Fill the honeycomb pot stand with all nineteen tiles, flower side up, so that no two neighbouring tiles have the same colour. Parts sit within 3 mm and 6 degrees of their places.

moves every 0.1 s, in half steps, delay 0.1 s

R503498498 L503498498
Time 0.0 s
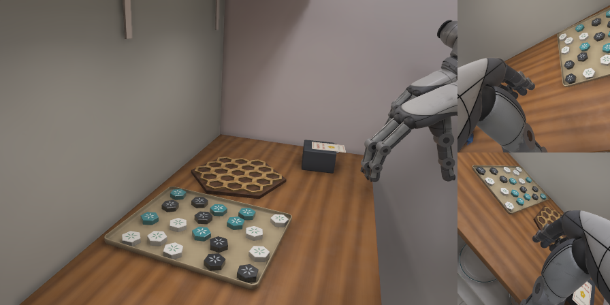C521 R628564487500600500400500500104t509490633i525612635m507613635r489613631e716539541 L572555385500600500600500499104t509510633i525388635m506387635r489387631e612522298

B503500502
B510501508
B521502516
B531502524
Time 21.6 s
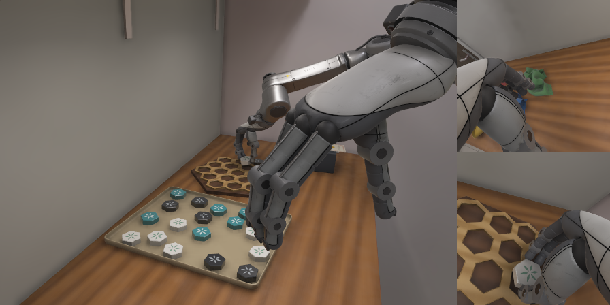C521 R518613545500600499448501586036t514520634i526572635m507573635r489545562e611526518 L522539323500600500595500532104t509510633i525388635m506387635r489387631e588507253

R488506554503528500500
R493506533503520500500
R498502514
hold
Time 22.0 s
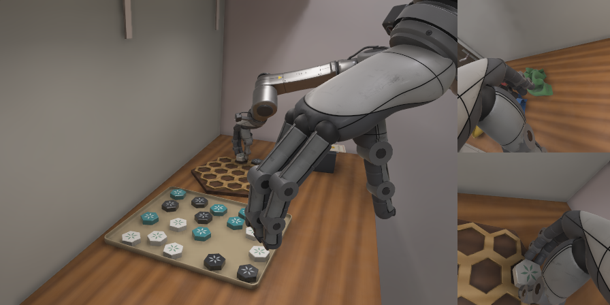C521 R516615554500600500462500593036t514520634i526572635m507573635r489545562e606532516 L522540323500600500595500532104t509510633i525388635m506387635r489387631e588507253

hold
hold
hold
R503496500499502506500
R506496501498504511500
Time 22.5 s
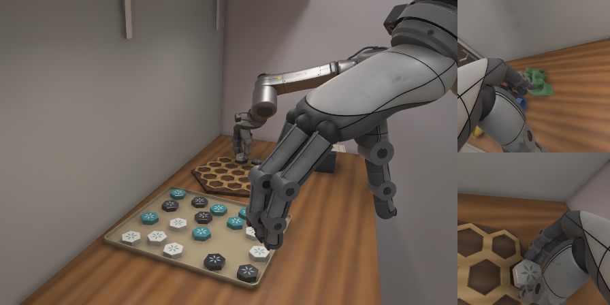C521 R516615554500600500462500592036t514520634i526572635m507573635r489545562e607532516 L522539323500600500595500532104t509510633i525388635m506387635r489387631e588507253

R507498502498504514500
R507500502501504514500 L504498499
R506506501500504513500
R503510500498504511500t501506499i500496499m500497499
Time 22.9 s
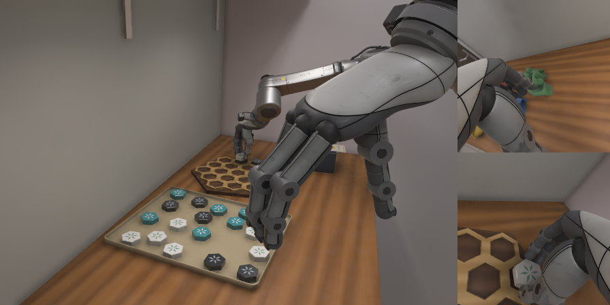C521 R516615554490600500465497594036t514520634i526572635m507573635r489545562e610532517 L523539323500600500595500532104t509510633i525388635m506387635r489387631e588507253

R503512500t500502500i500499500m500499500
R503510500t500499500i500501500m500501500
R502504499501500502500
R502500499i500501500m500501500
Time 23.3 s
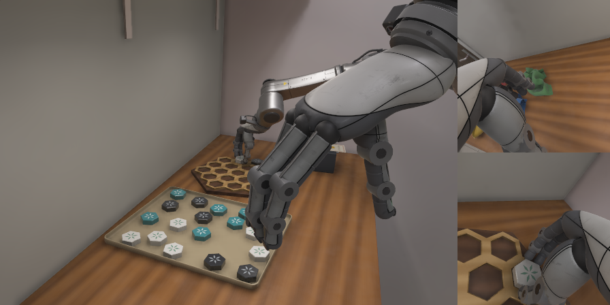C521 R516618555487599499466496594039t513519634i526573636m507574635r489545562e611534517 L522540323500600500595500532104t509510633i525388635m506387635r489387631e588507253

Rt500499500i500501500m500501500
Rt500497500i500505500m500505500r500499502
R503494498i500505500m500505500r500499503
R503492498t500499500i500506500m500504500r500499505
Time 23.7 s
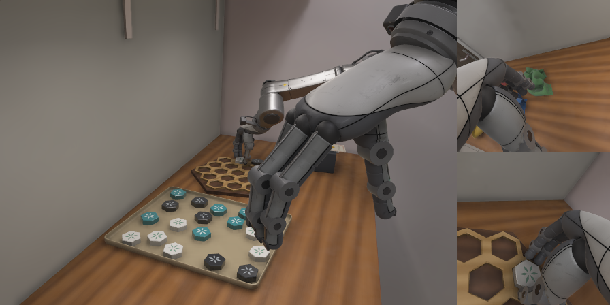C521 R515618554486599500466496594043t513517634i526576636m507578635r489545563e611534517 L522540323500600500595500532104t509510633i525388635m506387635r489387631e588507253

R503492500t500502500r500499506
R503494500t501503500r500499505
Rt501503500r500500504
Rr500500502
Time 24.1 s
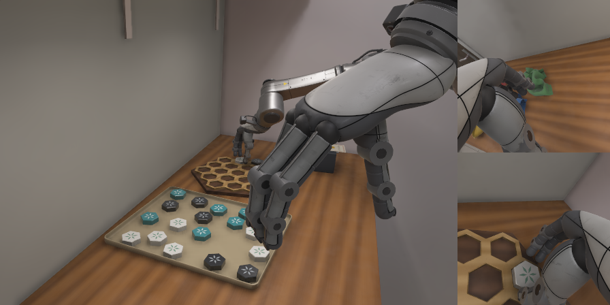C521 R515618555486599500466496594045t513519634i526581636m507580635r489543570e611533517 L522540323500600500595500532104t509510633i525388635m506387635r489387631e588507253

R503496498
R503490498t500501500
R503484498t500500501m500501500
R501480494500496500500t500499500
R496478488500492500500t500499500
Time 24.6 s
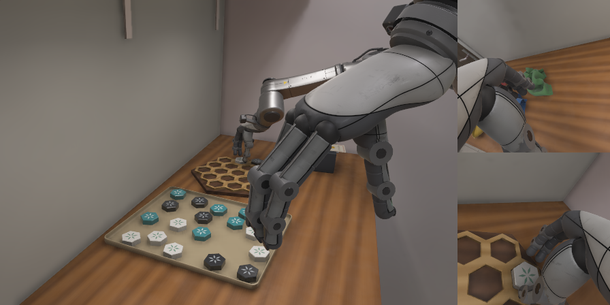C521 R515616554486599500466496594045t514520635i526581636m507581635r489544571e611531517 L522540323500600500595500532104t509510633i525388635m506387635r489387631e588507253

R482480473502482499500
R468484454502472496500
R454488432502468496500t500501500e480514493
R442490416502466496500
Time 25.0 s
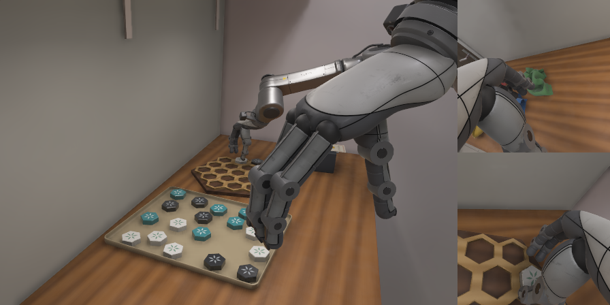C521 R512613549488599499455496589045t513519634i526581636m507581635r489544571e610530517 L523539323500600500595500532104t509510633i525388635m506387635r489387631e588507253

R437494407502464496500
R433494405502464496500
R434496402502464496500
R434496402502464496500e448542474
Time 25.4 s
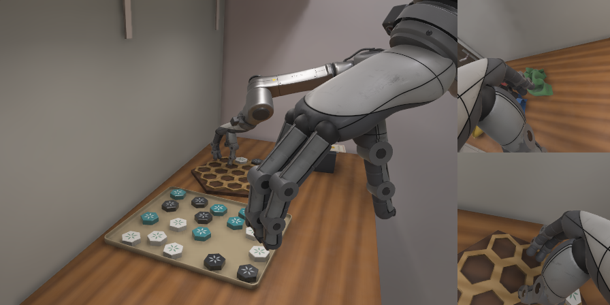C521 R496612529492600498432496573045t514520634i526581636m507581635r489544571e600535514 L522540323500600500595500532104t509510633i525388635m506387635r489387631e588507253

R434496402502464496500e447546470
R432498404502466496500
R433498405503466498500
R437500407502464499500
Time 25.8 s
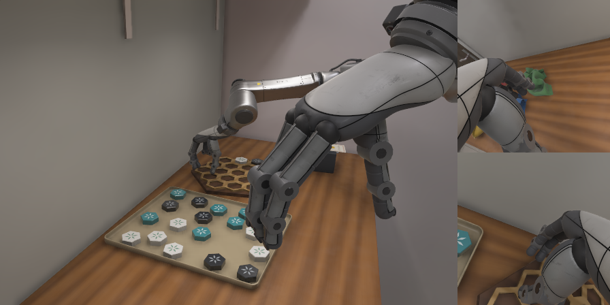C521 R482612509497600499415498553045t514520634i526581636m507581635r489544571e588543507 L522539323500600500595500532104t509510633i525388635m506387635r489387631e588507253

R444504417500464497500
R454508429502466496500
R468508451502472499500
R481506469500480500500
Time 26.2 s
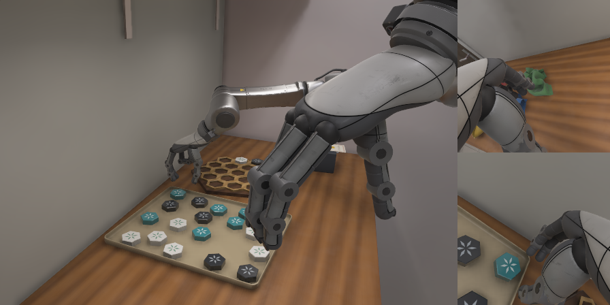C521 R470614493500600500405500531045t514520634i526581636m507581635r489544571e579548500 L522540323500600500595500532104t509510633i525388635m506387635r489387631e588507253

R494504485500490500500
hold
hold
hold
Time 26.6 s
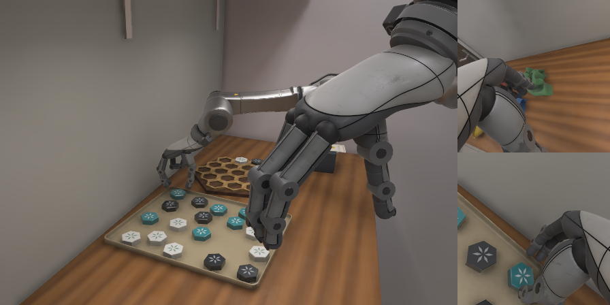C521 R468615490500600500403500524045t514520634i526581636m507581635r489544571e578549499 L523539323500600500595500531104t509510633i525388635m506387635r489387631e588507253

R504508499
R507522500
R507524500
R504518499
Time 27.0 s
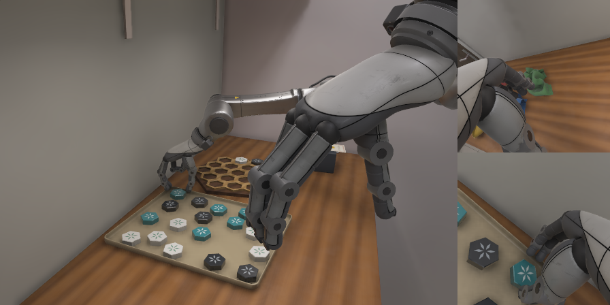C521 R469619490500600500403500524045t514520634i526581636m507581635r489544571e578551498 L522540323500600500595500532104t509510633i525388635m506387635r489387631e588507253

R504508499
R503504498t500502500i500498500m500498500
R504502499t501505500i500494500m500495500e497514492
R504504499t501505500m500495500
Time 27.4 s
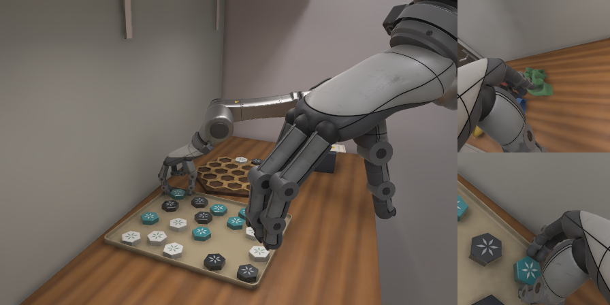C521 R469621490500600500403500524040t514522634i526579636m507579635r489544571e578553498 L522540323500600500595500532104t509510633i525388635m506387635r489387631e588507253

Rt501505500i500494500m500495500
R502500499t500502500i500498500m499499500
Rt500507499i499496499m499497499r500500499
Rt501508498r500500497
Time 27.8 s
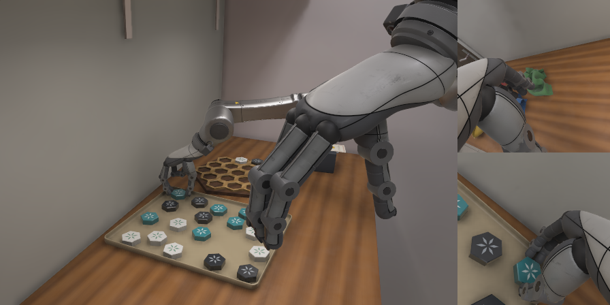C521 R469621490500600500403500524037t514523635i526576636m507577636r489544571e578553497 L523539323500600500595500532104t509510633i525388635m506387635r489387631e588507253

Rt501510498i499495499m500496499
R503490498t501509498r500500497
R504480499t501509499r500500497
R505468504500504500500
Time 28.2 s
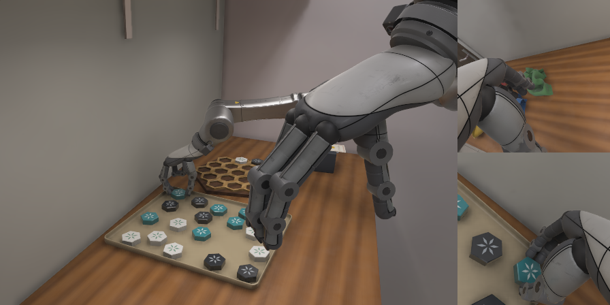C521 R469620490500600500403500524036t514524634i525576636m507577635r489544567e578552498 L522540323500600500595500532104t509510633i525388635m506387635r489387631e588507253

R508462511500508500500t500509499r500500497
R516464528500518500500t500509498r500501497
R528472547500526500500t500509498
R538480569500532500500t500509498
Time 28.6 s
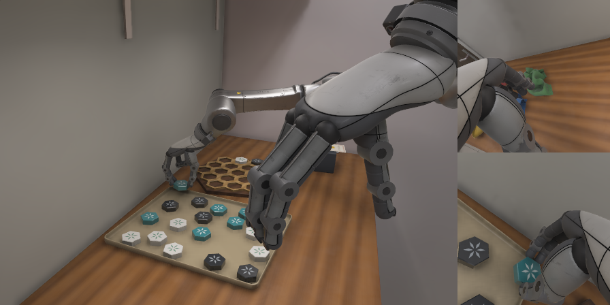C521 R472614496500600500407500536036t514524634i525576636m507577635r489544563e581547502 L522540323500600500595500532104t509510633i525388635m506387635r489387631e588507253

R545488586500534500500t500509499r500501499
R549492591500534500500t500509499e529484521
R549494591502534499500t500509498i500495499
R549496591502534499500t500509498
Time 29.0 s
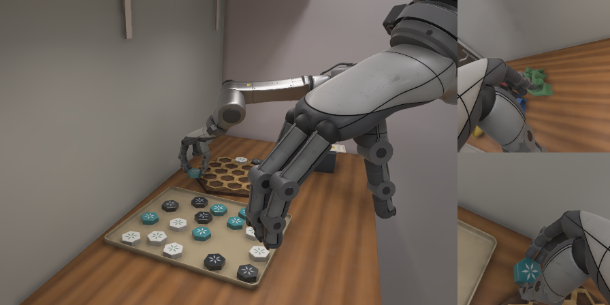C521 R481613514500600499418500557036t514524635i526576636m507577635r489545562e588542507 L523539323500600500595500531104t509510633i525388635m506387635r489387631e588507253

R547496592502534499500t500509498
R549498591500534500500t500509498
R549498591500532500500t500509498
R549500591502532499500t500509499
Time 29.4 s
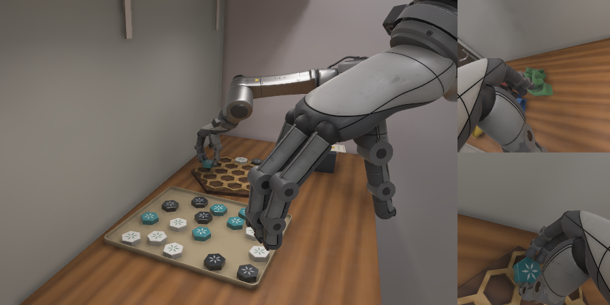C521 R491613534500600499434501575036t514524634i526576636m507577635r489545562e592538510 L522540323500600500595500532104t509510633i525388635m506387635r489387631e588507253

R546498591503534500500t500509499e507502502
R544502582503534500500t500509499
R539506571500532500500t500509498
R529506551502526499500t500509498
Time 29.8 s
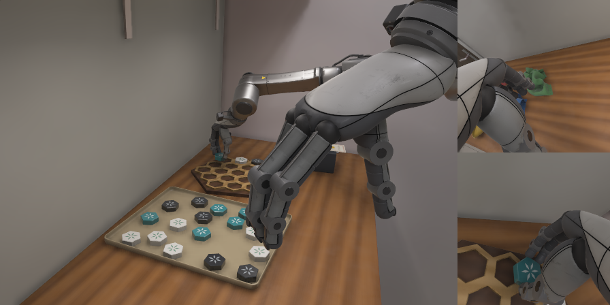C521 R499614551500600499454501589036t514524634i526576636m507577635r489545562e594538511 L523539323500600500595500531104t509510633i525388635m506387635r489387631e588507253

R520504533502520499500t500509498
R511500514t500509498
R505498504501504502500t499509498
Rt499509499
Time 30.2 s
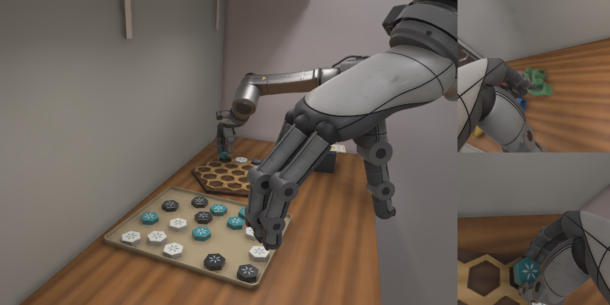C521 R502615556500600500462500593036t514524634i526576636m507577635r489545562e593538510 L522540323500600500595500532104t509510633i525388635m506387635r489387631e588507253

Rt499509499
R503498498t499509499
R503504498500502500500t499509498
R503512498500504500500t500507498i499496499m500497499
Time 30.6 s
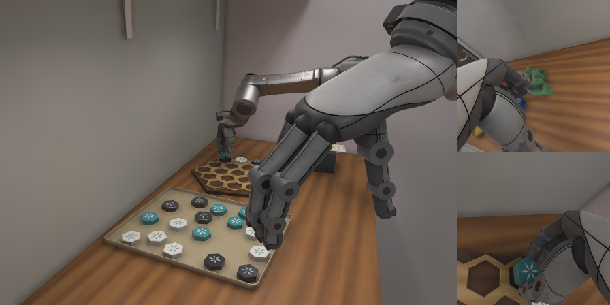C521 R502615556500600500463500593036t514524635i526576636m507576635r489545562e593539510 L522540323500600500595500532104t509510633i525388635m506387635r489387631e588507253

R502514499t500502500i500499500m500499500
R502512499t500500501i500501500m500501500
R503506498t500499500
R503500498i500501500m500501500
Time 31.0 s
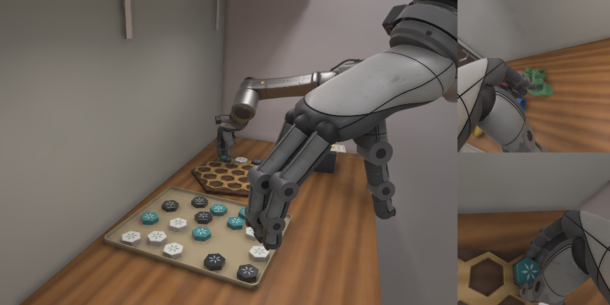C521 R501619556500600500464500593038t514523635i526577636m507578636r489545562e592541509 L522540323500600500595500532104t509510633i525388635m506387635r489387631e588507253

Rt500499500i500501500m500501500
Rt500497500i500503500m500503500
R503494498i500504500r500499503
R503492498t500499500r500499506
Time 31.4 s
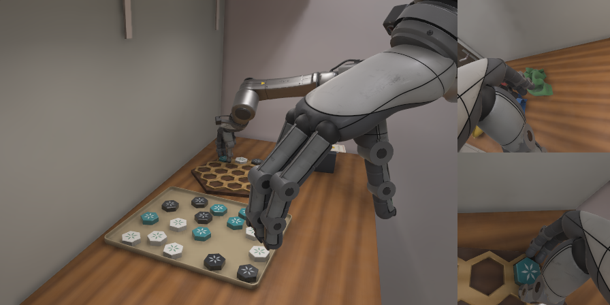C521 R501619556500600500464500593043t514521635i526579636m507580636r489545562e592541509 L522540323500600500595500532104t509510633i525388635m506387635r489387631e588507253

R504492499r500499506
Rr500499505
Rr500499503
R502496499r500500502
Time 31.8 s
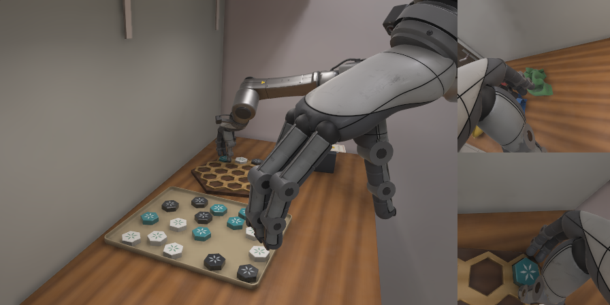C521 R502618556500600500464500593045t514520635i526581636m507581636r490543570e592540510 L522540323500600500595500532104t509510633i525388635m506387635r489387631e588507253

hold
R503490498r500500501
R503484498m500501500
R504478495500496500500t500498500i500502500m500503500
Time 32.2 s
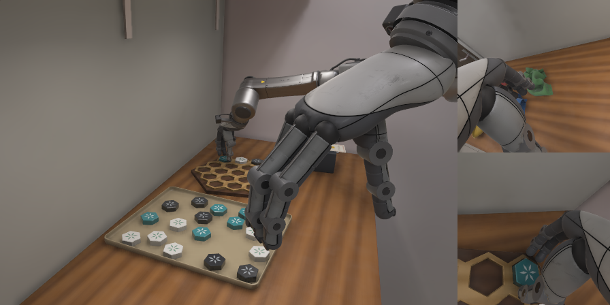C521 R501617556500600500464500593045t514520635i526581636m507581636r490543571e592539510 L522540323500600500595500532104t509510633i525388635m506387635r489387631e588507253

R505478486500492500500
R510478467500484500500
R512482443500476500500e535480516
R518486418500472500500e539476518
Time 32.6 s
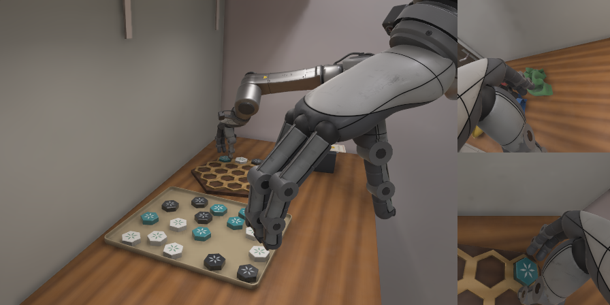C521 R502613549500600500454500589049t513518635i526583636m507584636r490543571e597535513 L522540323500600500595500531104t509510633i525388635m506387635r489387631e588507253

R521490399500470500500
R523494387500470500500
R521498386497470500500
R521498386497470500500
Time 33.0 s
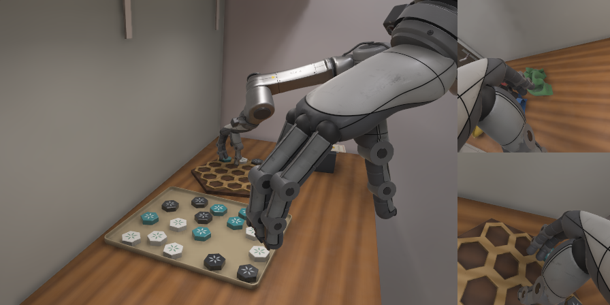C521 R506612528499600501436499577049t513518635i526583636m507584636r490543571e603527516 L523540323500600500595500532104t509510633i525388635m506387635r489387631e588507253

R524498386499470498500e511488504
R523496385499470498500
R521498386497472500500
R521498386497472500500
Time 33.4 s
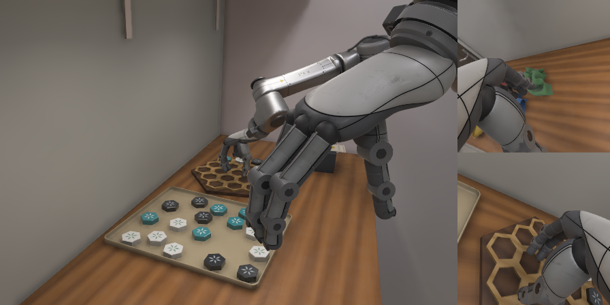C521 R510612504500600501422499562049t513518635i526583636m507584636r490543571e605524516 L522539323500600500595500532104t509510633i525388635m506387635r489387631e588507253

R521498386499470498500
R521496386499470498500e493522498
R523496387497470500500
R523498387497470500500
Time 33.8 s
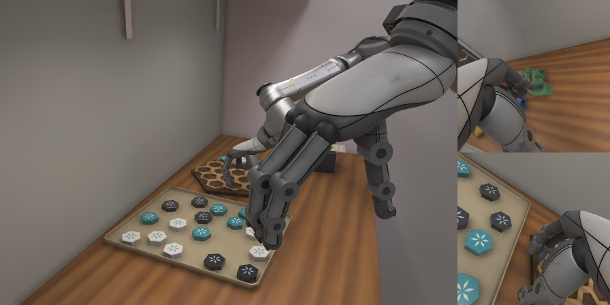C521 R514612481500600500410500544049t513518635i526583636m507584636r490543571e603527516 L522540323500600500595500532104t509510633i525388635m506387635r489387631e588507253

R523498387500470500500
R521500386500470500500
R521502389500470500500
R518504401497472500500
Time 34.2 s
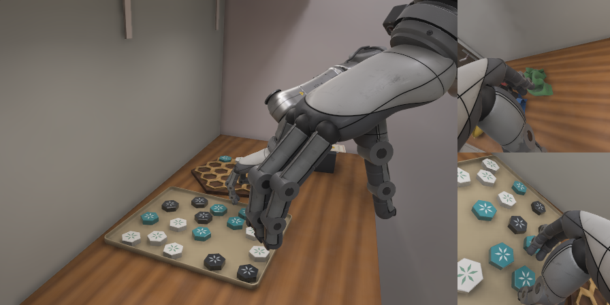C521 R518613458500600501403500524049t513518635i526583636m507584636r490543571e599534513 L522540323500600500595500532104t509510633i525388635m506387635r489387631e588507253

R516508415497472500500e481546484
R513510440500476500500e486536488
R509508463500482500500e491524492
R507504482497490500500
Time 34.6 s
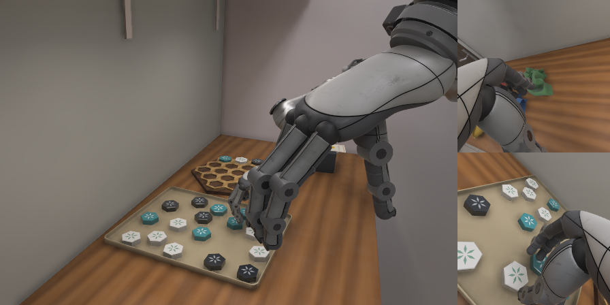C521 R520615444500600501400500507049t513518635i526583636m507584636r490543571e596541511 L522540323500600500595500532104t509510633i525388635m506387635r489387631e588507253

R504500495497496500500
R502498499
hold
R502500499
R503512500
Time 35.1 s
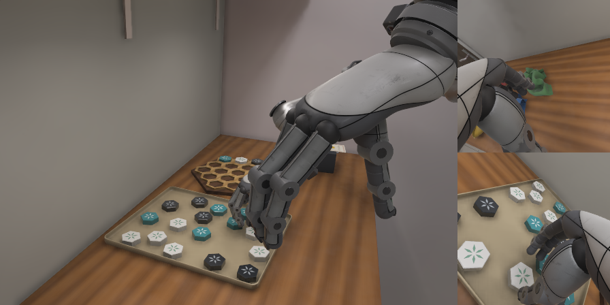C521 R520615443500600500400500505049t513518635i526583636m507584636r490543571e596541511 L522540323500600500595500532104t509510633i525388635m506387635r489387631e588507253

R503524500
R504526499
R503520500t501504500i500497500m500498500
R502514499t501507500i500494500m500494500
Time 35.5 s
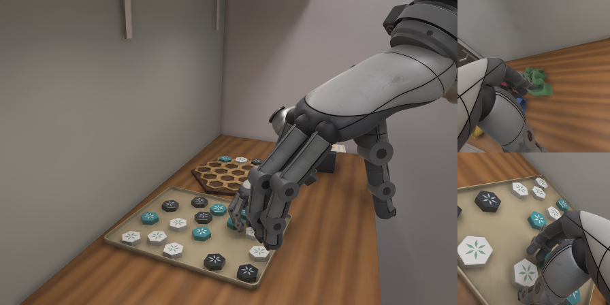C521 R520619444500600500400500505049t513518635i526583636m507584636r490543571e596544510 L522540323500600500595500532104t509510633i525388635m506387635r489387631e588507253

R503508498t501507500i500494500
Rt501506500i500494500m500494500
Rt500501500i500499500m500494500
Rt500505499i499497499m500498499
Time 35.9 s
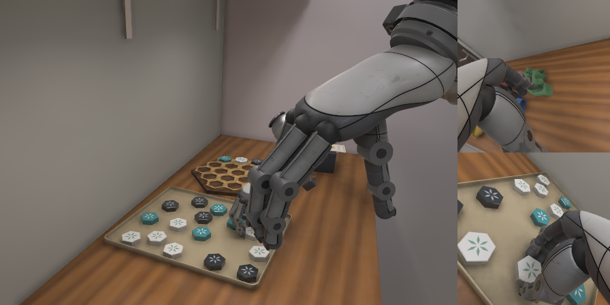C521 R520622443500600500400500505038t514524635i526578636m507578636r490543571e596546510 L522540323500600500595500532104t509510633i525388635m506387635r489387631e588507253

Rt501509498i499496499m500497498r500500497
Rt501510498
R502488499t501510498i500495499m500496499r500500497
R503478500t501509498r500500497
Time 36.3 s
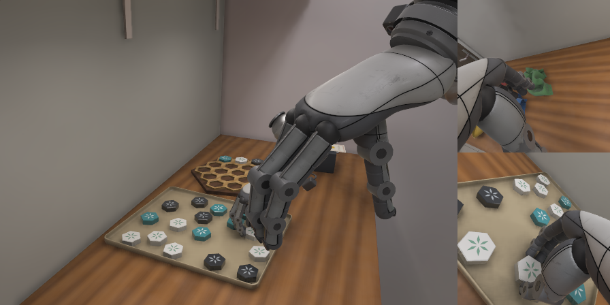C521 R520621444500600500400500505036t514525634i526577636m507578635r490543568e596545510 L522540323500600500595500532104t509510633i525388635m506387635r489387631e588507253

R502468503501502502500t501509498r500500497
R504464512500508500500
R507466532500518500500t501509498r500500497
R511472554500526500500
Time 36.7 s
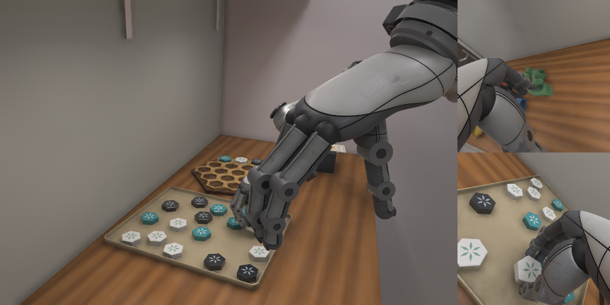C521 R520615447500600500401500512036t514525634i526577636m507578635r490543565e597539512 L522540323500600500595500532104t509510633i525388635m506387635r489387631e588507253

R514482578500530500500e529458518
R517488595500532500500t501509499r500501499e534448519
R520494603502534499500e533446517
R519496604503532500500e530448513
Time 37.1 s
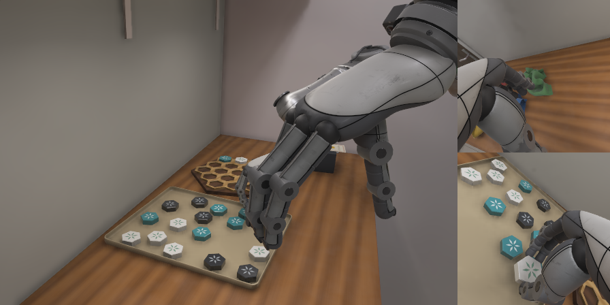C521 R523612465500600499406500534036t514525634i526577635m507577635r490544563e604528516 L523540323500600500595500531104t509510633i525388635m506387635r489387631e588507253

R517498602503532500500t501509498r499502499
R519498604500532500500
R519498604500532500500
R519496604503532500500e524468505
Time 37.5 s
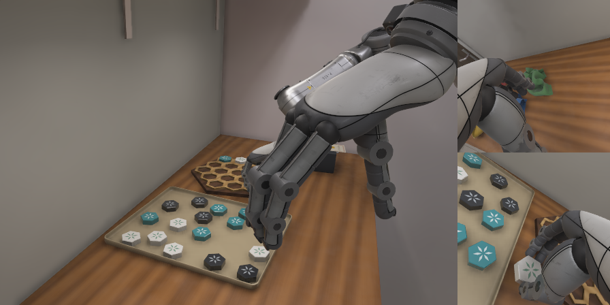C521 R527613487500600499416500554036t514525634i526577635m507577635r489546562e609516517 L522540323500600500595500531104t509510633i525388635m506387635r489387631e588507253

R519496604503532500500
R520496603502532499500
R520496603502532499500
R519498604503532500500
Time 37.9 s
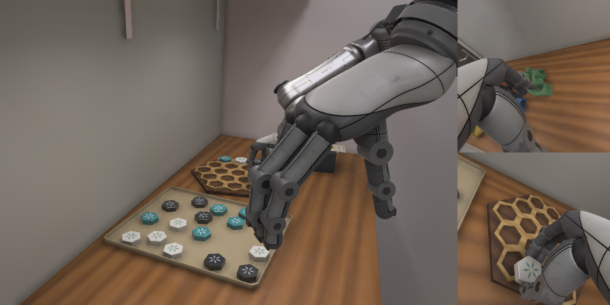C521 R530613509500600499431501572036t514525634i526577635m507577635r489546562e615512518 L522539323500600500595500532104t509510633i525388635m506387635r489387631e588507253

R519500604501532502500
R519500601501532502500
R517502592502532499500
R515504579502532499500
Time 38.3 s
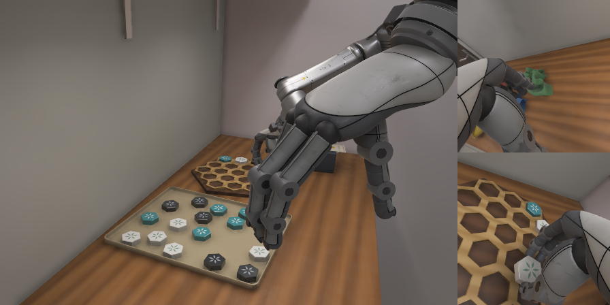C521 R534613530500600499449501586036t514525634i526577635m507577635r489546562e619513519 L523539323500600500595500532104t509510633i525388635m506387635r489387631e588507253

R511504554501526502500
R508504534501518502500
R506502515502510499500
hold
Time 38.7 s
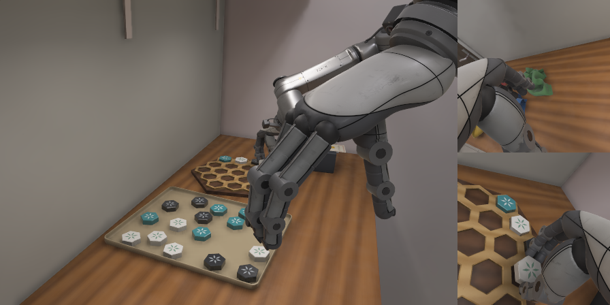C521 R535615539500600499462501592036t514525634i526577635m507577635r489546562e618516519 L522540323500600500595500532104t509510633i525388635m506387635r489387631e588507253

hold
R504498499501500502500
hold
hold
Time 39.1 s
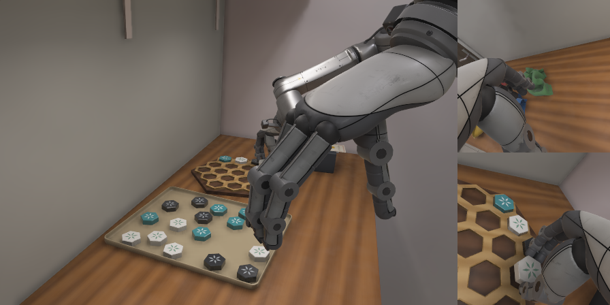C521 R535615539500600500462500593036t514525634i526577635m507577635r489546562e618516519 L522540323500600500595500532104t509510633i525388635m506387635r489387631e588507253

R503504498500502500500
R503512498t501506499i499496499
R503514498500502500500t500502500i500499500m500499500
R504510499t500499500i500501500m500501500
